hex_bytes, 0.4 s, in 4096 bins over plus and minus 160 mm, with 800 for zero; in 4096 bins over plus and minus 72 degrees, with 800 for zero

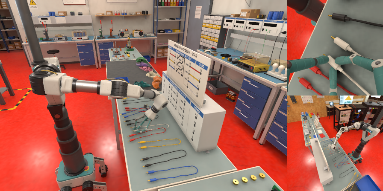R -57 807 945, -61 79 -10, 78 62 12, 15, tips 0 -21 200, 10 1 196, -10 1 196. Base. Camera 1619, -1 48 88, 100 1 0

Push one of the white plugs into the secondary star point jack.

800800800800800800DB98008008007997947AF86879F7B7800800800
